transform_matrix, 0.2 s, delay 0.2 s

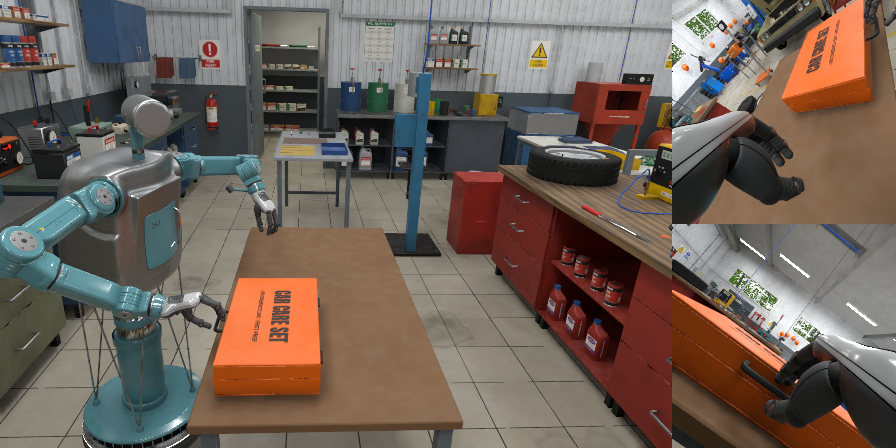R 466 -328 877, 59 28 -76, 75 18 64, 29, tips 15 27 124, 21 67 125, 4 77 127. L 465 140 973, 0 0 -100, -87 50 0, 27, tips 15 -26 124, 21 -68 125, 4 -68 125. Base. Camera 982 -1387 1580, -16 93 -34, 98 18 3
right matrix: -0.317 0.746 0.586 0.466 0.942 0.178 0.283 -0.328 0.107 0.642 -0.759 0.877; gripper: 0.029; thumb: 0.015 0.027 0.124; index: 0.021 0.067 0.125; middle: 0.004 0.077 0.127
left matrix: -0.500 -0.866 0.001 0.465 -0.866 0.500 -0.003 0.140 0.002 -0.003 -1.000 0.973; gripper: 0.027; thumb: 0.015 -0.026 0.124; index: 0.021 -0.068 0.125; middle: 0.004 -0.068 0.125
base: 0.000 0.000 0.000

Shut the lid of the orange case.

right matrix: -0.320 0.747 0.583 0.437 0.941 0.181 0.284 -0.341 0.107 0.640 -0.761 0.946; gripper: 0.024; index: 0.021 0.066 0.125; middle: 0.004 0.068 0.126
left matrix: -0.500 -0.866 0.002 0.465 -0.866 0.500 -0.003 0.140 0.002 -0.003 -1.000 0.973; gripper: 0.028; thumb: 0.015 -0.025 0.125
